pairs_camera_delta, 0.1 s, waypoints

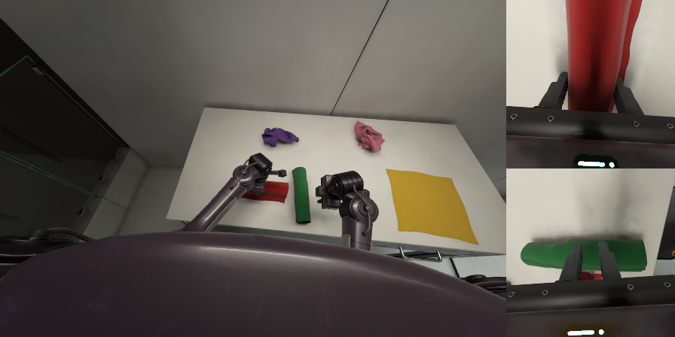R 265 114 686, 2 34 94, -9 94 -33, 22. L 24 81 782, 0 44 90, -10 89 -44, 58. Base. Head 5 60. Camera 1639, 0 -50 -87

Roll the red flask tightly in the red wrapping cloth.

R: position x=+0 y=+0 z=+0 rotation rx=-0.7 ry=+0.0 rz=+0.1 | L: position x=+1 y=-11 z=-15 rotation rx=-1.4 ry=+0.0 rz=+0.0 grip=-4 | base forward=+0 left=+1 turn_left=+0.0 | head pan=+0.1 tilt=-0.1
